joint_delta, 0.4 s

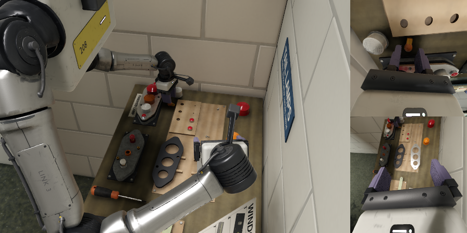R joints 20 30 -27 110 -91 86 -60, 407 -102 378, -21 80 -56, 97 25 -1, 94. L joints -27 1 31 96 -160 69 132, 163 423 44, 10 -3 -99, -25 -97 0, 34. Torso joints 691. Camera 423 -656 1010, -15 70 -70, 98 20 -1

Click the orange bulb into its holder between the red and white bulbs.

L508500498472498479494500
